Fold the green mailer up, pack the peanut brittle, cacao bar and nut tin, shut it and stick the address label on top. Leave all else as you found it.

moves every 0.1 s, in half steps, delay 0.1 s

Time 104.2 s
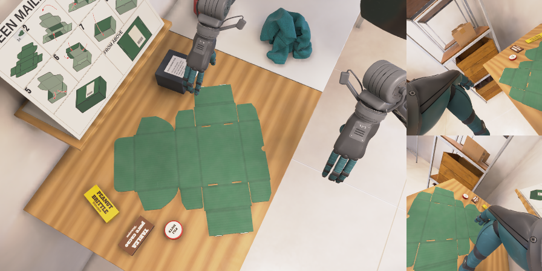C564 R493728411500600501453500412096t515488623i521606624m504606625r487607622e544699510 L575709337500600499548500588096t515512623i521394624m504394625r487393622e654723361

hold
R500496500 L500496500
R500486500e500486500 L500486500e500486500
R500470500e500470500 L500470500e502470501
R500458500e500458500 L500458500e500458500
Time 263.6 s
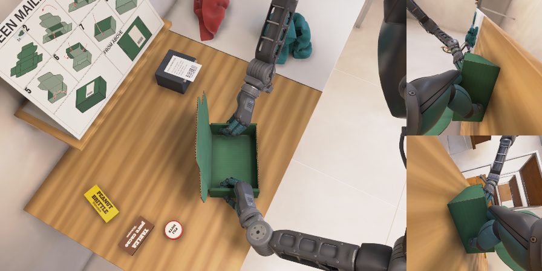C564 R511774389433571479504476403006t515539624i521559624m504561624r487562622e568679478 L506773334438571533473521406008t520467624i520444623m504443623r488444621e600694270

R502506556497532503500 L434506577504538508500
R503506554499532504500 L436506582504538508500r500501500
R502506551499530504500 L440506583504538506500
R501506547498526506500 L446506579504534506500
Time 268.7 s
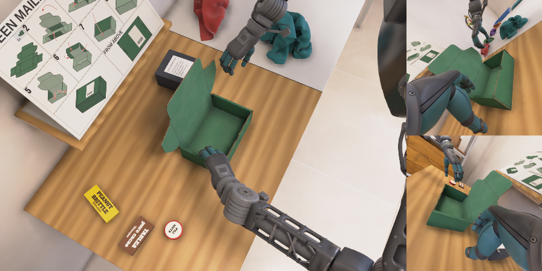C564 R521748432489599492421486440042t515519624i521575625m504575625r487576622e589652509 L498752343469593521523529407080t514501625i521406626m504406626r488405622e583686259

L508492484501468485500
L508492484501470485500
L508494482501470485500
R500500500 L508494482501468485500
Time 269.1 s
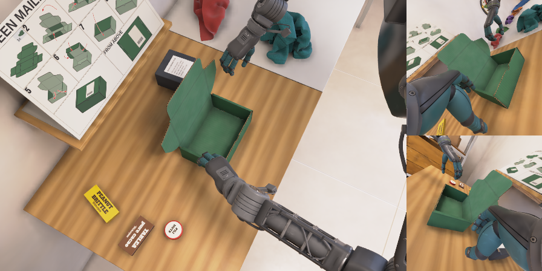C564 R521748431489599492421486440042t515519624i521575625m504575625r487576622e589652509 L499750339475596515546525415080t514501625i521406626m504406626r488405622e590687259

L508494484501468485500
L508494484501468485500
L506492481501468485500
L506492481501468485500
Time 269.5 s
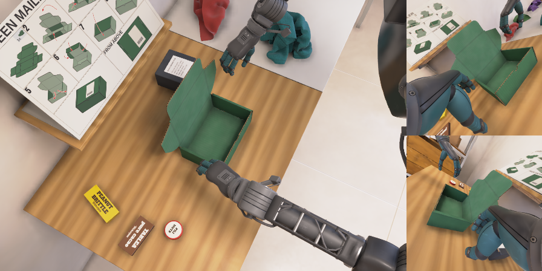C564 R521748431489599492421486440042t515519624i521575625m504575625r487576622e589652509 L501749335483598510568520429080t514501625i521406626m504405626r488405622e600691266

L506494481500470487500
L504496489499480491500
hold
hold
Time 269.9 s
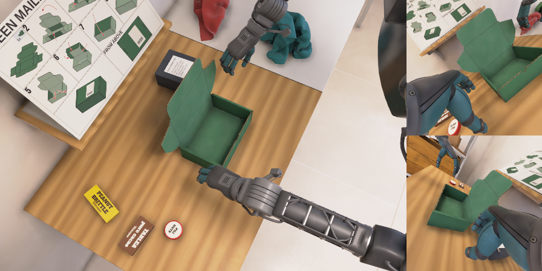C564 R521748432489599492421486440042t515519624i521575625m504575625r487576622e589652509 L503748331489599508581514442080t514501625i521406626m504405626r488405622e607694273

hold
hold
hold
B501503496
B504513483
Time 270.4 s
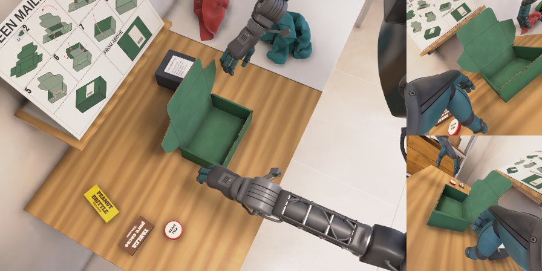C564 R521748432489599492421486440042t515519624i521575625m504575625r487576622e589652509 L502748331489599508580514442080t514501625i521406626m504405626r488405622e607695273

L499500497 B509527465
B512541449
B513550440
B512553436
